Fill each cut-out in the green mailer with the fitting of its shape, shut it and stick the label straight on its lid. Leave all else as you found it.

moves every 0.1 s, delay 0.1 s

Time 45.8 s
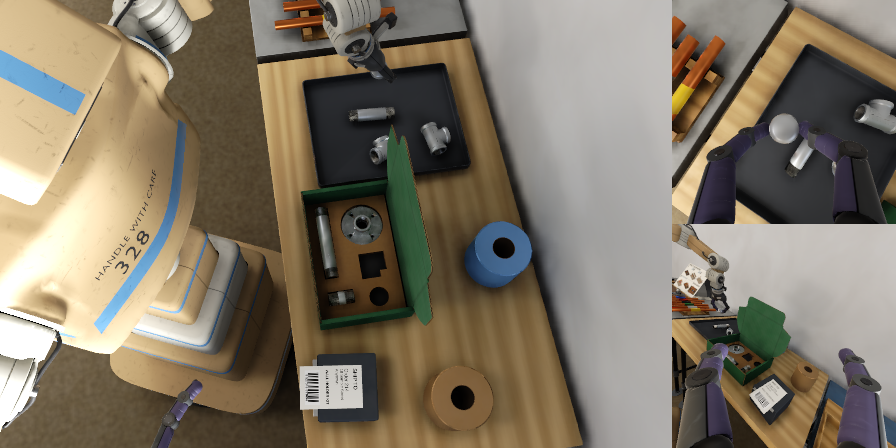C570 R462709249576507565564471429126t500426646i500574647e358727214 L522762431533590528564501423030t500524646i500477646e478676452

L488496448499520505500e521486474
L488504445498520504500e522493473
L487508444497521503500e522496470
L488508447498520502500e522499467
L488507446498521502500
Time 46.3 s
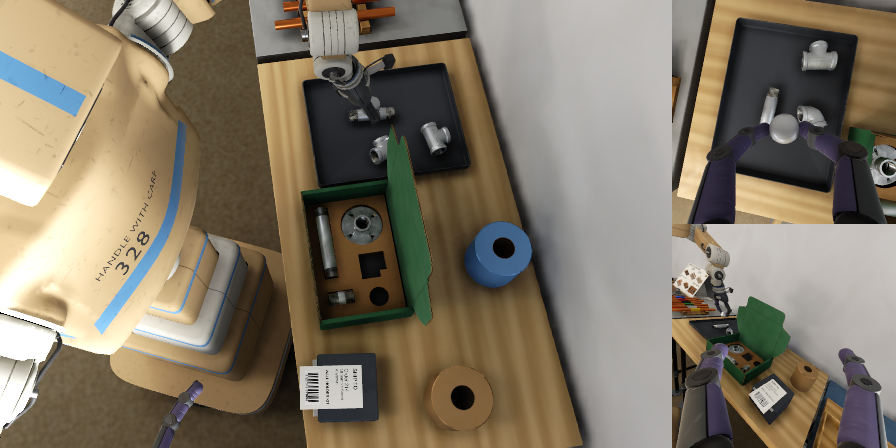C570 R462709249576507565564471429126t500426646i500574647e358727214 L516763402534593513531502405030t500524646i500477646e490671436

L488508445498521501500
L491508446497520500500
L494508447497520500500
L499508446498521499500
L503507447498521498500
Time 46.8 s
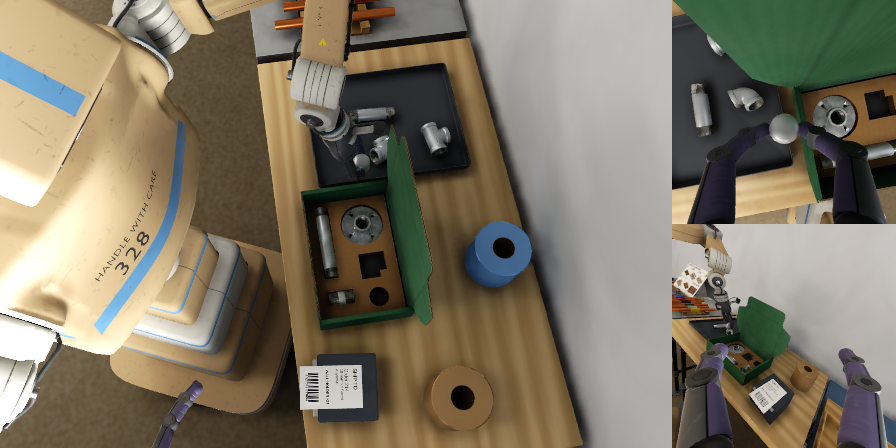C570 R462709249576507565564471429126t500426646i500574647e358727214 L512768372536593497493500400030t500524646i500477646e499675416

L506508446498521498500
L508508447497520497500
L510508449497520496500
L511507448498520496500
L511508447498519495500
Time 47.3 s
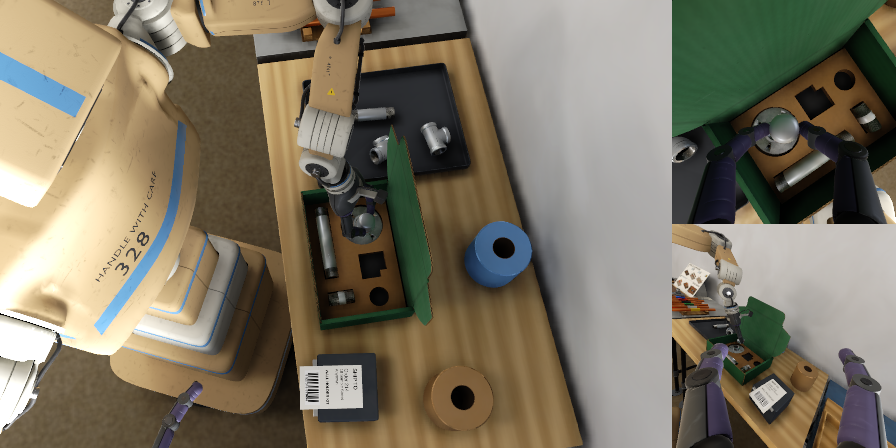C570 R462709249576507565564471429126t500426646i500574647e358727214 L517773342536591481456498410030t500524646i500477646e501682399

L511507448497517495500
L511508451498514496500
L510509455498509497500
L507513472499504498500
L503516493499502499500
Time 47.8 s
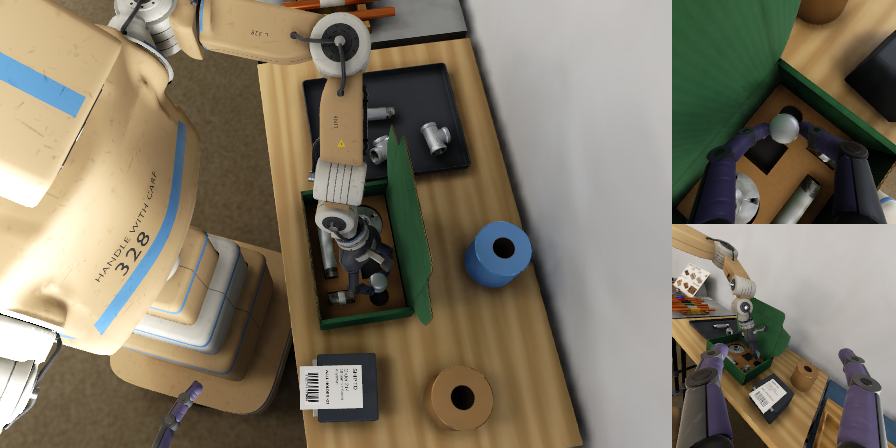C570 R462709249576507565564471429126t500426646i500574647e358727214 L522779315535589470435500424030t500524646i500477646e500689383

L501512502
hold
hold
hold
hold
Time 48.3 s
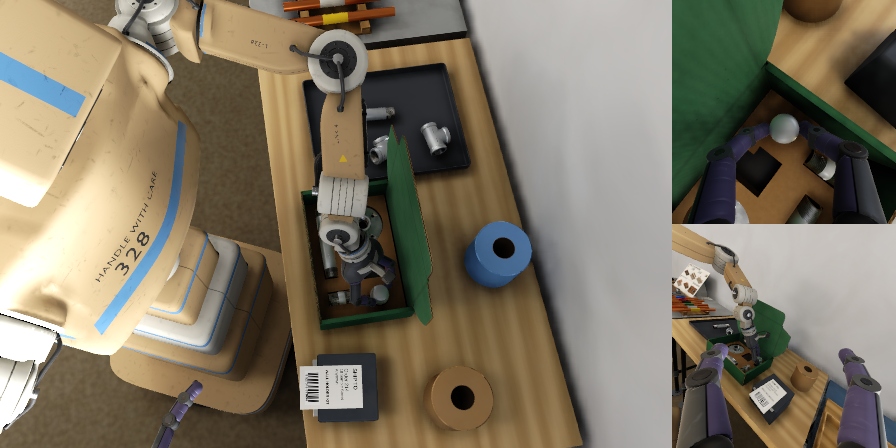C570 R462709249576507565564471429126t500426646i500574647e358727214 L522783315535588469434500425030t500524646i500477646e499692383

hold
L499498503
L499498504
hold
hold
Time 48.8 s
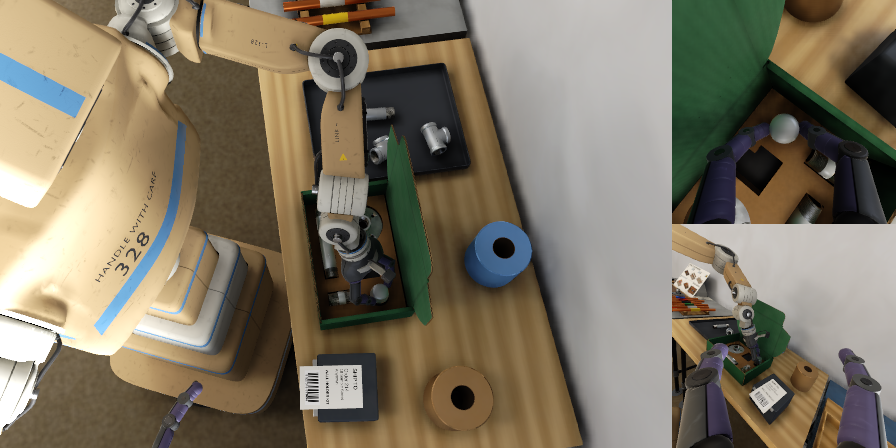C570 R462709249576507565564471429126t500426646i500574647e358727214 L522783315535588469434500425030t500524646i500477646e500692384

hold
L500503500500500499500
L500508500
L499510500
L499507500
L499504501
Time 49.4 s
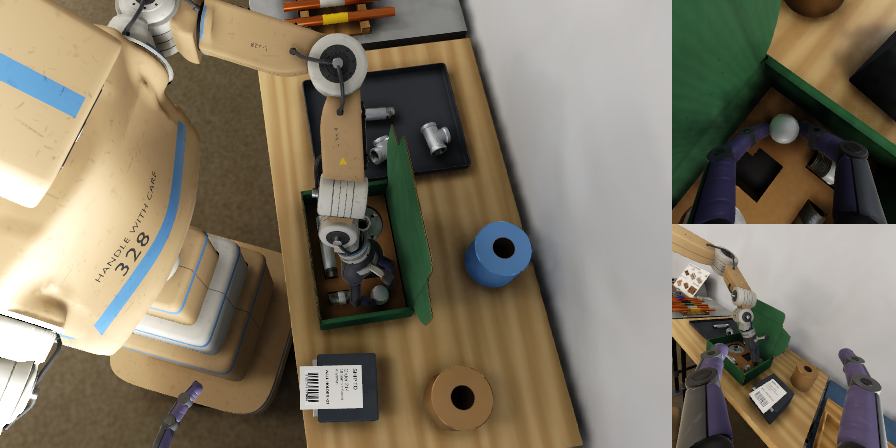C570 R462709249576507565564471429126t500426646i500574647e358727214 L523787315536588469434500425030t500524646i500477646e499695383

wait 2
Lt500490497i500515496
L500499502t500497499i500505499
Lt500501500i500499500
L499497502t500503500i500497500
L498487506t500505500i500495500
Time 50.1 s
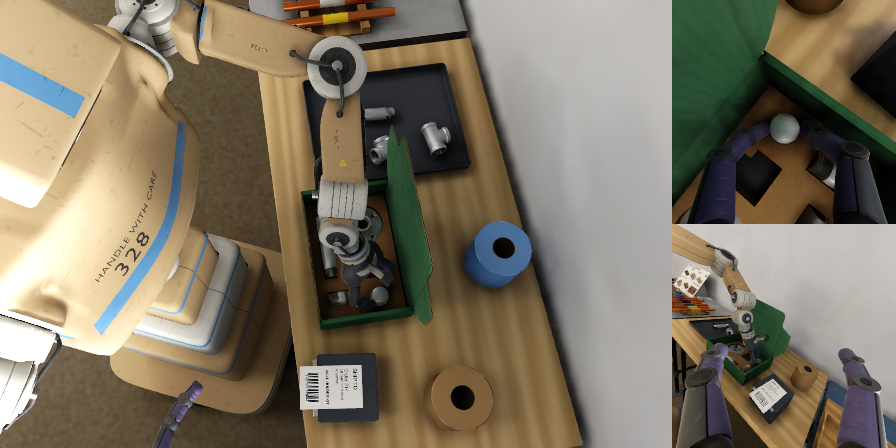C570 R462709249576507565564471429126t500426646i500574647e358727214 L523787315536588469434500425034t500526646i500475647e499695383

L496476514t500515500i500484500
L490472531499500500500t500512500i500486500
L485473548499499500500i500490500e506475544
L482476558499496503500
L481478561498492507500
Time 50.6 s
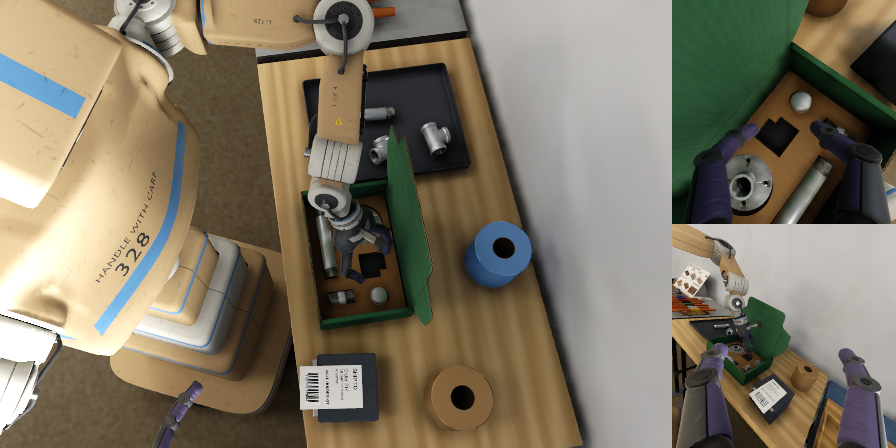C570 R462709249576507565564471429126t500426646i500574647e358727214 L517774334536588469436499423061t500539646i500461647e501683402

L482480562497484512500
L482481562496476518500
L481480563496471521500
L482480562497469521500e473484555
L482480563498467521500
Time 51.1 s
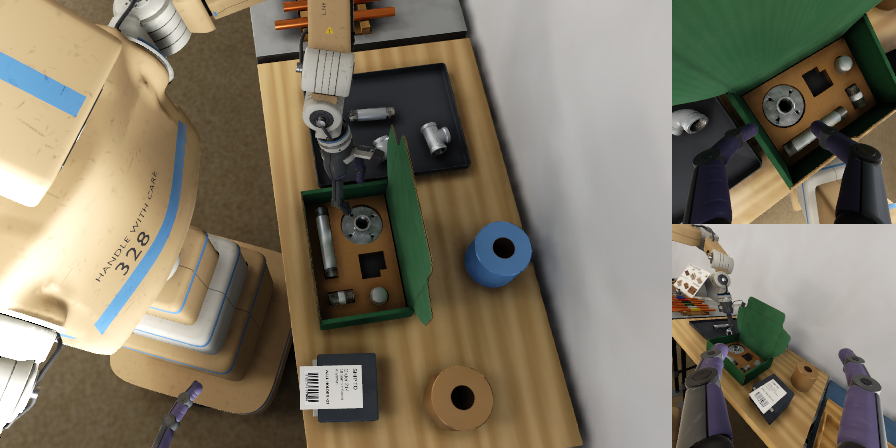C570 R462709249576507565564471429126t500426646i500574647e358727214 L507764367521594474477479405061t500539646i500461647e492676434

L481480564500466521500
L481480562502467520500
L484480562503466520500
L496480557504467519500
L512480548506466519500e493489503
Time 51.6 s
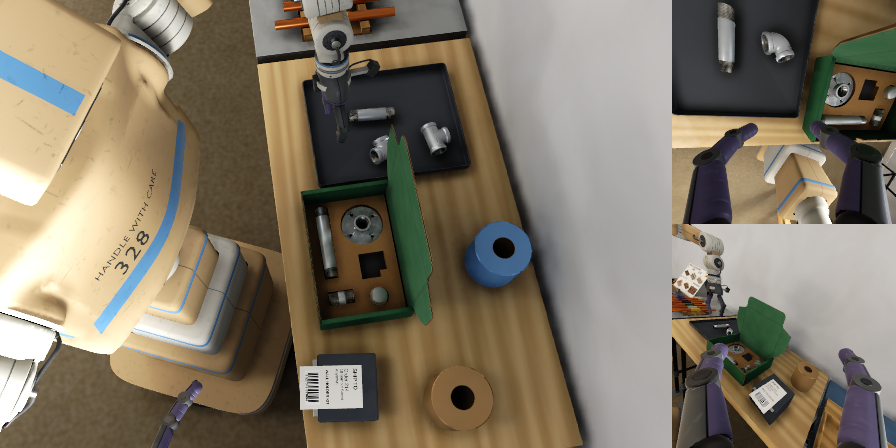C570 R462709249576507565564471429126t500426646i500574647e358727214 L499754400500598482544484412061t500539646i500461647e472675456

L535487520508466519500e526476471
L553497493510466518500e551477442
L555515479511467515500e556495428
L547531477511468514500e549512424
L530546485510473511500
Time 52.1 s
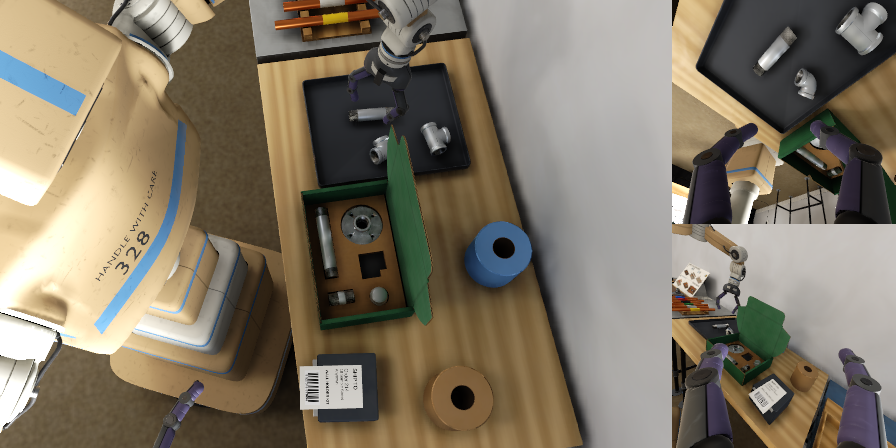C570 R462709249576507565564471429126t500426646i500574647e358727214 L522757399476597490587517453061t500539646i500461647e493670429

L515554493509480507500
L504548498506488504500
L500534500502495501500
L499518501
hold
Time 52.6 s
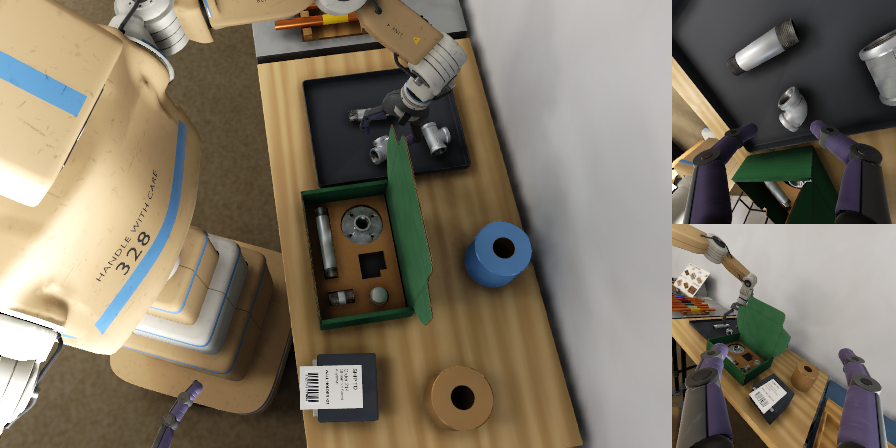C570 R462709249576507565564471429126t500426646i500574647e358727214 L526778397470595494592528473062t500539646i500461647e500685415

L500500500
hold
hold
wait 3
L498499500
hold
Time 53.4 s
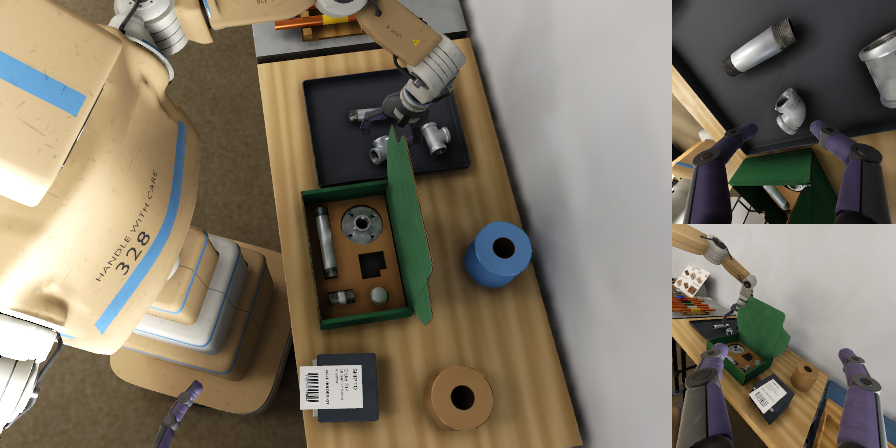C570 R462709249576507565564471429126t500426646i500574647e358727214 L526779397470595494593527473062t500539646i500461647e500685415

hold
Rt500504500i500496500 L499509499t500495500i500505500
Rt500512500i500488500 L500519499
L501521500t500495500i500505500
Rt500510499i500490499 L500518500t500495500i500505500
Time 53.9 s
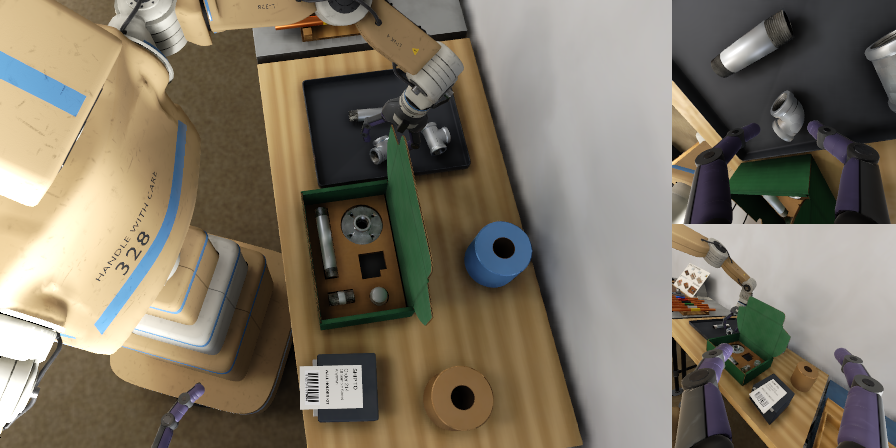C570 R462709249576507565564471429111t500436646i500563647e358727214 L526785397470595494592527473053t500535646i500465647e500690412

Rt500507500i500490500 L499510500t500495500i500505500
Rt500506500i500489500 Lt500495500i500505500
Rt500505500i500488500 L499499501t500495500i500505500
Rt500506500i500489500 Lt500495500i500505500
Rt500507500i500489500 Lt500495500i500505500
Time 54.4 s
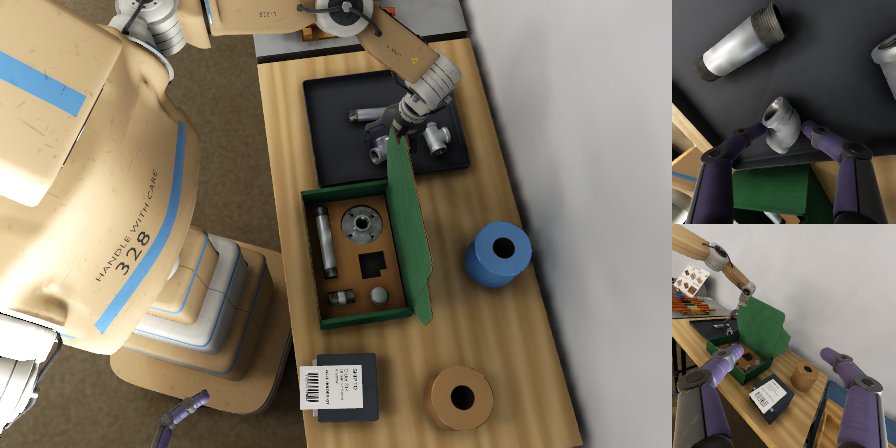C570 R462709249576507565564471429085t500446646i500548647e358727214 L527788397470595494592527473038t500527646i500472647e500692411

Rt500508500i500488500 Lt500495500i500505500
Rt500508500i500488500 Lt500495500i500505500
Rt500508500i500488500 Lt500495499i500508498
Rt500508500i500488500 Lt500484494i500525490
Rt500508500i500488500 Lt500474488i500539480
